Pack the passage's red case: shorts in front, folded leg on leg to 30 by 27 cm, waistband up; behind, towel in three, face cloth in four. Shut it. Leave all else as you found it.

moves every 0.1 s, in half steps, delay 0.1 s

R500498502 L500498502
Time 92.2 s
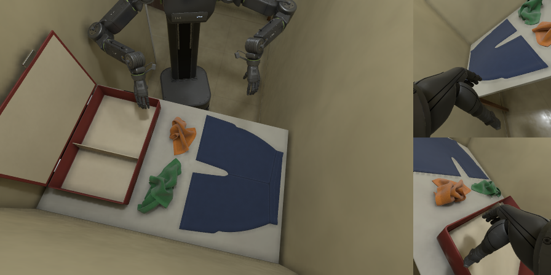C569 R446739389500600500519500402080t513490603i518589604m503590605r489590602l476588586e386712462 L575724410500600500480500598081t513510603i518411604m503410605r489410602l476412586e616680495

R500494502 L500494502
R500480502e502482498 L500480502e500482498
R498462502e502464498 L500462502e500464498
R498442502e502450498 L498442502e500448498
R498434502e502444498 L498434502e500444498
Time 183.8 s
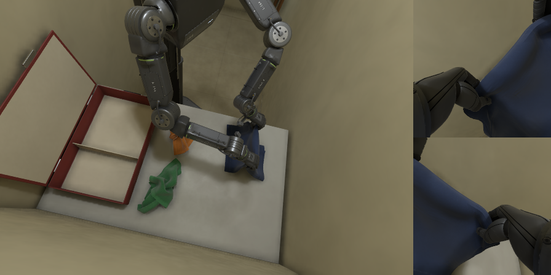C569 R576734310510599497596489475001t516544601i516561605m502554608r489551602l477552592e479682341 L587734354510599497404511525002t514472605i518456606m503458607r489461602l476460592e585649418

R494458501496504489500 L500458500498502490500
R494456501498504488500t501523485r500499500 L500456498498504488500
R492454500498504488500 L502454498496504489500e507472493
R492454500498504488500 L500456498496504489500e504462487
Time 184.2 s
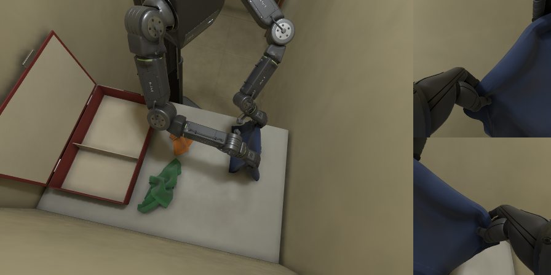C569 R576727310516599495595483473000t517545600i517562605m500552608r489550602l477552592e475683340 L587727353516599495405517527002t514472605i518456606m503458607r489461602l476460592e586646418

R492454500498504488500 L500456498498504488500e501450482
R492454500496506489500i500484496m504483492l500499500 L500456498498504488500e496446476
R491454498496506489500 L499454496498506488500e493446475
R491454498496508489500 L501454496496508489500e497448482
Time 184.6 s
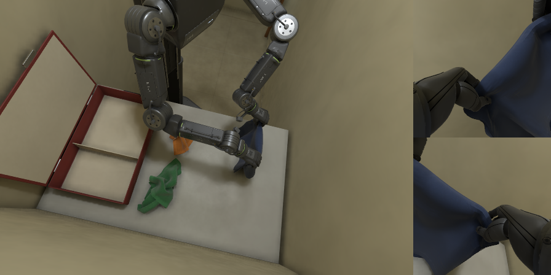C569 R575720309522597493593477471000t518546600i516563605m500550607r489549602l477552592e471683340 L588720352522597493407523529002t514472605i518456606m503458607r489461602l476460592e586639416

R491454496495508487500 L501454494496508489500e495450483
R491454494494510489500i501483496 L500454492496508489500e493454483
R488454492494510489500 L500454490496508489500e491456483
R488454490494510489500 L499454486494510489500e489456484
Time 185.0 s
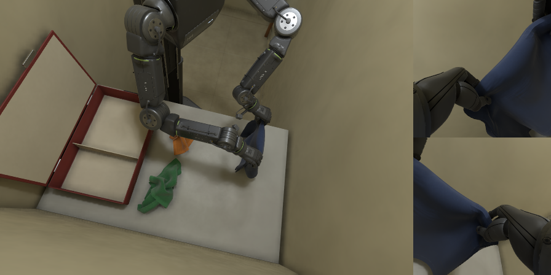C569 R574714308527596490590471468000t518546600i516563605m499549607r489549602l477551592e468684341 L588714351527596490410529532002t514472604i518456606m503458607r489461602l476460592e586631413

R488456490495508487500 L499456486493510487500e489462486
R488456488495508487500t499522485 L499456484494508489500e490466488
R488456488496508489500 L499458484496508489500e490470488
R488456488496508489500 L501458482496508489500e488472488
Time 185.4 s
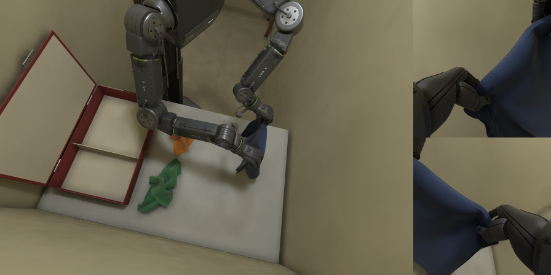C569 R572706306533593485586464464000t519546600i517563605m499549607r489549602l477551592e466685341 L588706348533593485414536536002t514471604i518455606m503458607r489461602l476460592e584624410

R488460488496508489500 L501460482496508489500e490474492
R487460486494508489500 L499460482496508489500e488474490
R487462486494508491500 L499462482496508491500e490480492
R487464486496508491500 L499464482494508491500e488480490
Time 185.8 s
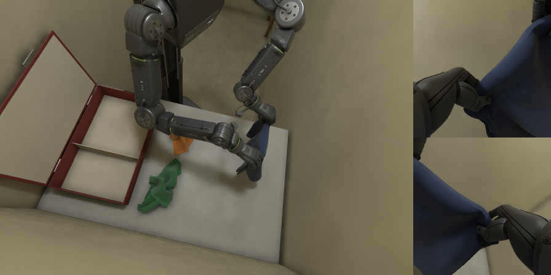C569 R570700303538591481582458462000t519547600i517563605m499549607r489549602l477551592e464685342 L588700344538591481418542538002t514471604i518455606m503458607r489461602l476460592e582619409

R487466486496508491500 L499466482494506491500
R488466488496508491500 L499466482494506491500
R488468488496508491500 L499468484496506491500
R488470490497506493500 L499470484497506493500
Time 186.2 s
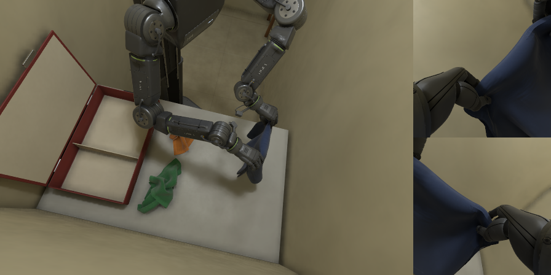C569 R568694300542588478578453459000t519547600i517563605m499549607r489549602l477551592e462685342 L588694340542588477422547540002t515471604i518455606m503458607r489461602l476460592e580616408

R490470490497506493500 L499472486497506493500
R490474490497506494500 L499474486497506493500
R492476491497504494500 L500476488
R493482495
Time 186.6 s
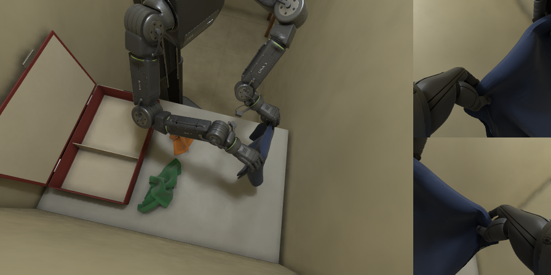C569 R567690298544586475575449458000t519547600i517563605m499549607r489549602l477551592e461685342 L588690337545586474425551542002t515471604i518455606m503458607r489461602l476460592e580614407

L500490498498502498500
hold
R498496502500502498500
hold
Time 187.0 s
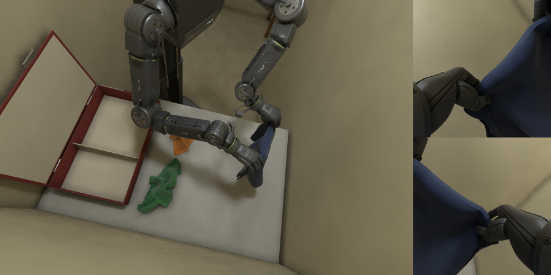C569 R566688297545585474574448457000t519547600i517563605m499549607r489549602l477551592e461685342 L588688336545585473427553543002t515471604i518455606m503458607r489461602l476460592e579613407

hold
R499498504
hold
hold
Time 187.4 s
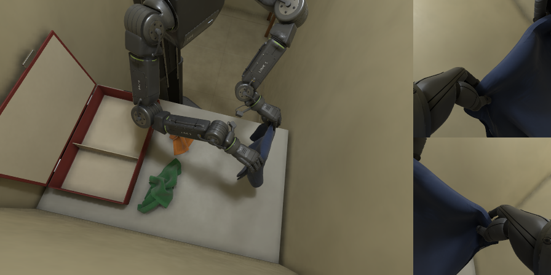C569 R566688297546585473573447457000t519547600i517563605m499549607r489549602l477551592e461685342 L588688336545585473427553543002t515471604i518455606m503458607r489461602l476460592e579613407

hold
R501496506
L499496506
hold
hold
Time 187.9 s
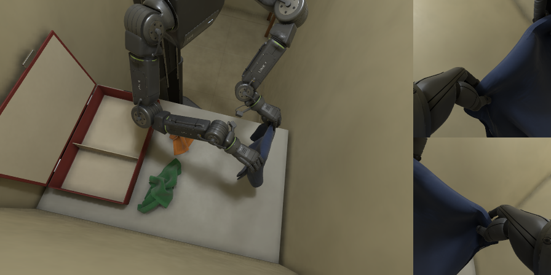C569 R566688297546585473573447457000t519547600i517563605m499549607r489549602l477551592e461685342 L588688336545585473427553543002t515471604i518455606m503458607r489461602l476460592e579613407

hold
hold
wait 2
B500500497
B499501491
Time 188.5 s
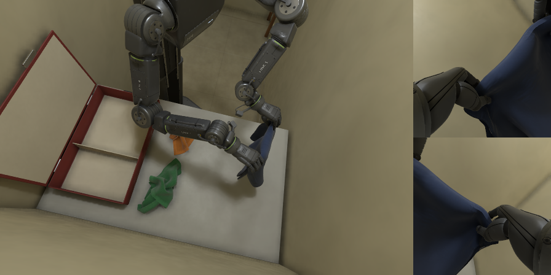C569 R566688297546585473573447457000t519547600i517563605m499549607r489549602l477551592e461685342 L588688336545585473427553543002t515471604i518455606m503458607r489461602l476460592e580613407

B497502482
L499498504 B496503474
B495503467
B494504460
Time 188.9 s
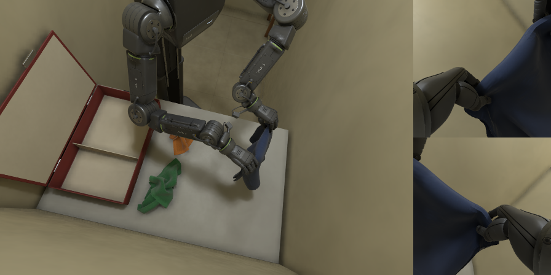C569 R559688294544585471571447453000t519547600i517563605m499549607r489549602l477551592e456685345 L583688332544585471429553546002t515471604i518455606m503458607r489461602l476460592e578613404

B493505453
B492506446
B492506440
B491507435
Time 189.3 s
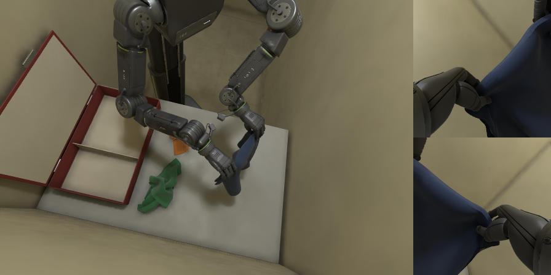C569 R538688289540585465564447444000t519547600i517563605m499549607r489549602l477551592e443685353 L567688323540585465436553555002t515471604i518455606m503458607r489461602l476460592e571613395

B490507430
B489508426
B489508422
B489509419
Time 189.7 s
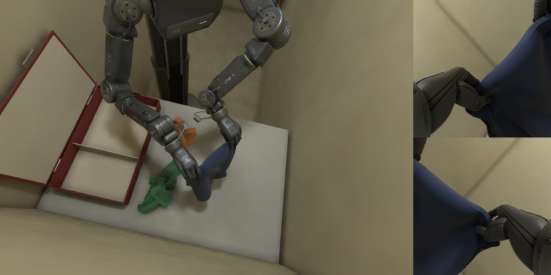C569 R505688286532585458551447432000t519547600i517563605m500549607r489549602l477551592e425685369 L541688314532585457449553567002t515471604i518455606m503458607r489461602l476460592e560613383

Rr501500500 B488509418
B488509417
B488509416
B488509416
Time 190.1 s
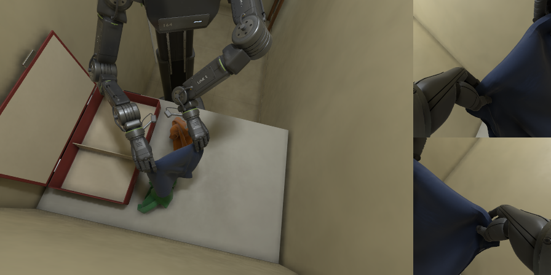C569 R466688292521585451533447422000t519547600i517563605m500548607r489549602l477551592e410685391 L508688310520585451467553578002t516471604i518455606m503458607r489461602l476460592e543613372

Rm504485493 B488509417
B489509419
Rl500499500 B489509421
Rt498522485 L504498501500500500500 B489508425
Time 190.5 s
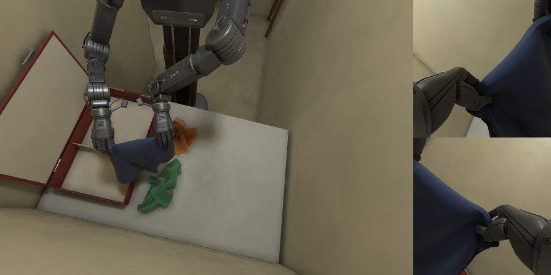C569 R430688307508585448512447416000t520547600i517563605m500547607r490548602l477551592e399685418 L474688314507585448487553584001t516471604i518455606m503459607r489461602l476460592e524613366

B490507429
L503498504 B491507434
B491507439
B492506445
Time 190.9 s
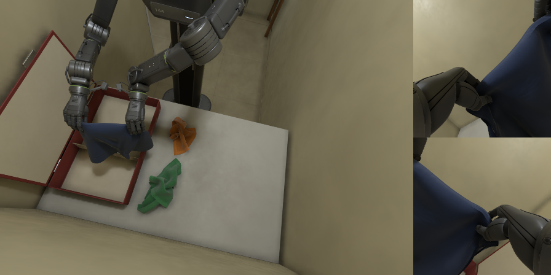C569 R402688328497585447494447415000t520547600i517563605m500547607r490548602l477550592e396685442 L447688325496585447505553585001t517471604i518455606m503459607r489461602l476460592e507613365

B493505451
B494504458
B495503465
Rr500500501 B496503473
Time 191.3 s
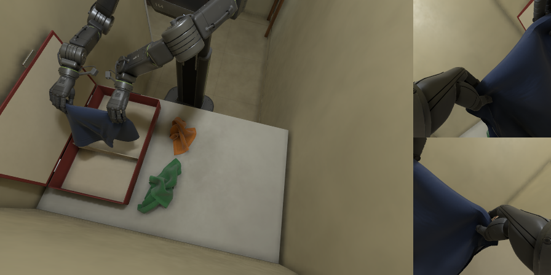C569 R386688345489585448481447417000t520547600i517563605m500547607r490548602l477550592e397685459 L430688336488585448518553583001t517471604i518455606m503459607r489461602l476460592e495613366

B497502481
R504498501 B498501489
hold
hold
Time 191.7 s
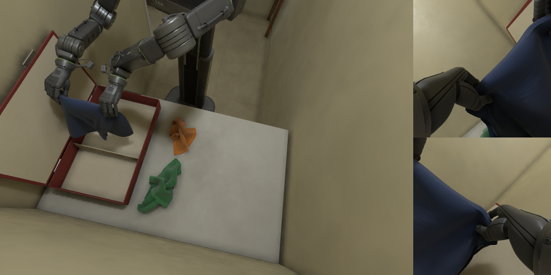C569 R380688353486585449476447419000t520547600i517563605m500547607r489548602l477550592e398685466 L423688341485585449523553582001t517471604i518455606m503459607r489461602l476460592e490613367

hold
hold
hold
hold
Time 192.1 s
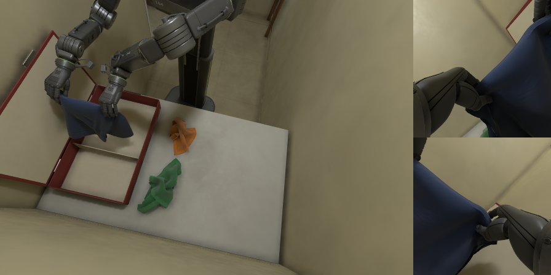C569 R380688353486585449476447419000t520547600i517563605m500547607r489548602l477550592e398686466 L423688341485585449523553582001t517471604i518455606m503459607r489461602l476460592e490613367

hold
hold
hold
hold
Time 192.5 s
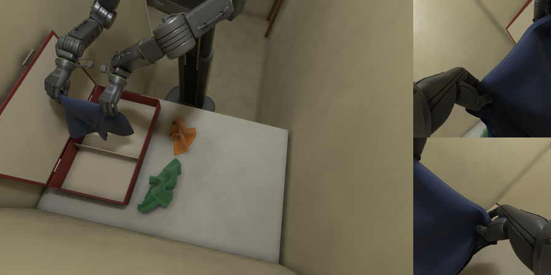C569 R380688353485585449476447419000t520547600i517563605m500547607r489548602l477550592e398686466 L423688341485585449523553582001t517471604i518455606m503459607r489461602l476460592e490613367

hold
hold
hold
hold
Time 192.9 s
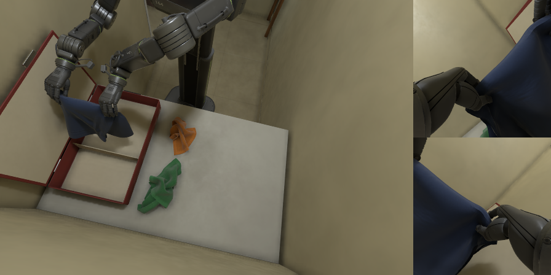C569 R380688353485585449476447419000t520547600i517563605m500547607r489548602l477550592e398686466 L423688341485585449523553582001t517471604i518455606m503459607r489461602l476460592e490613367

hold
hold
hold
hold
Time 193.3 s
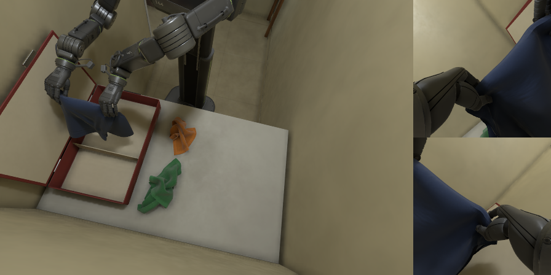C569 R380688353485585449476447419000t520547600i517563605m500547607r489548602l477550592e398686466 L423688341485585449523553582001t517471604i518455606m503459607r489461602l476460592e490613367

hold
hold
hold
hold
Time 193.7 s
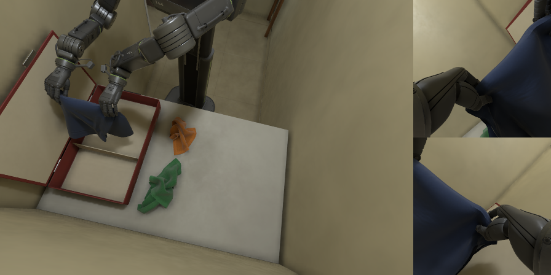C569 R380688353485585449476447419000t520547600i517563605m500547607r489548602l477550592e398686466 L423688341485585449523553582001t517471604i518455606m503459607r489461602l476460592e490613367

hold
hold
hold
hold
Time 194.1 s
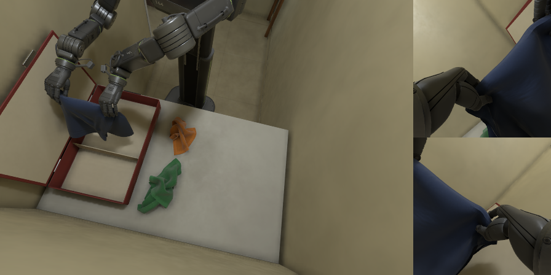C569 R380688353485585449476447419000t520547600i517563605m500547607r489548602l477550592e398686466 L423688341485585449523553582001t517471604i518455606m503459607r489461602l476460592e490613367

hold
hold
hold
R503498493 L503498493
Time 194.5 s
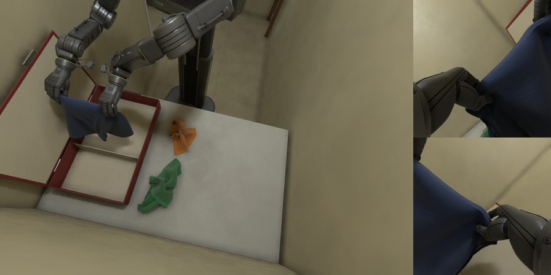C569 R380688353485585449476447419000t520547600i517563605m500547607r489548602l477550592e398686466 L423688341485585449523553582001t517471604i518455606m503459607r489461602l476460592e490613367

R501498484 L503498485e507514493
R501496475500498500500 L502498477500498500500e512516490
R501496471 L501498473e514524487
R500496469 L503498471500498500500e516522487
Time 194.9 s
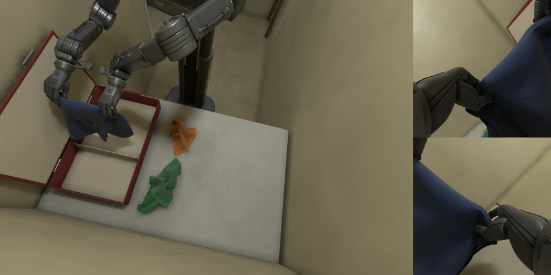C569 R380688350486585449477447418000t520547600i517563605m500547607r489548602l477550592e398685464 L423688338485585449523553582001t517471604i518455606m503459607r489461602l476460592e491614366

R500496467498498500500 L503498471e518522486
R500496465 L503498471500498500500e514520489
R500496465498496500500 L502498469500496500500e511522492
R499496464 L500496467e511522492
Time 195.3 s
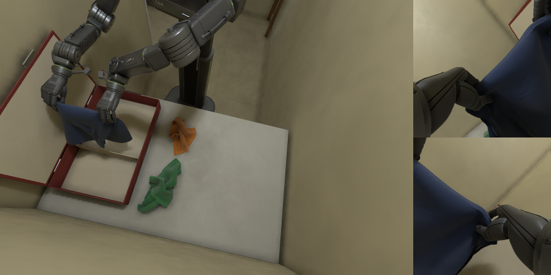C569 R379688344486585449478447418000t520547600i517563605m500547607r489548602l477550592e398684459 L423688333486585449522553582001t517471604i518455606m503459607r489461602l476460592e494617364

R499496464 L500498465e513522491
R499496462500498500500 L502498465498498502500e511524492
R499498462500496500500e498490470 L502498465498496500500e511524494
R499496462e496482460 L502498465
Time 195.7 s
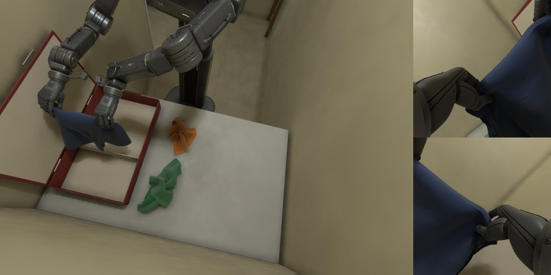C569 R378688339487585449479447418000t520547600i517563605m500547607r489548602l477550592e397682453 L422688328487585449521553582001t517471604i518455606m503459607r489461602l476460592e496620363

R499496462 L500498467500496500500
R499496464500498502500 L500496467
R499496464498496502500 L500498469500496500500e504522499
R500496465 L500498469e506522499
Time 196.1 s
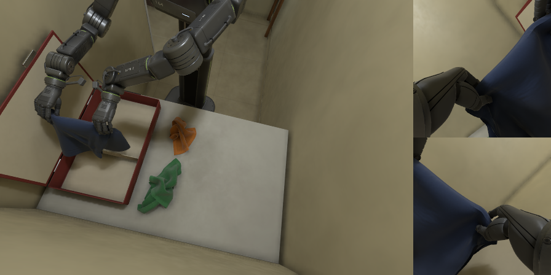C569 R378688331488585449481447417000t520547600i517563605m500547607r489548602l477550592e397680447 L422688322488585449519553583001t517471604i518455606m503459607r489461602l476460592e496623362

R498496466500496500500 L503498471498496500500e504526499
R500498467 L503498471
R498500468500496500500 L501500471500496502500
R498506468 L499506472502496502500e497528505
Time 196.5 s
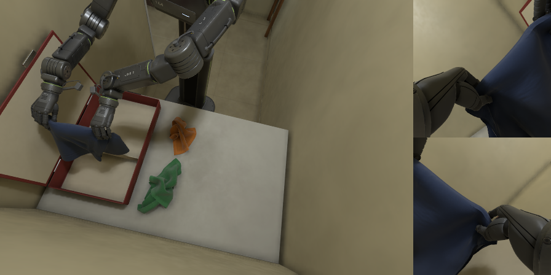C569 R377688325489585448483447417000t520547600i517563605m500547607r489548602l477550592e396677441 L421688316489585448517553583001t517471604i518455606m503459607r489461602l476460592e497626362

R498514468502496500500 L499514474e499536506
R498522468 L501524475502496500500e496544509
R499528472504498499500 L501530475502496500500e496548513
R499532476502498500500 L503534481e492552514
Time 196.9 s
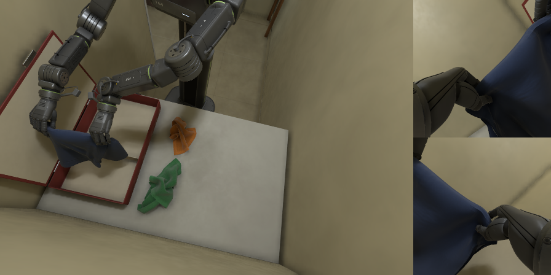C569 R376691321490585449484448416000t520547600i517563605m500547607r489548602l477550592e397673436 L420691312490586449516552584001t517471604i518455606m503459607r489461602l476460592e497631363

R501534482502498500500 L501536485502498500500e491552516
R502534489502498500500 L503536493502498500500e493548518
R501532496502498500500 L504534497502498500500e493544518
R503530504 L505532503502498500500e495538517
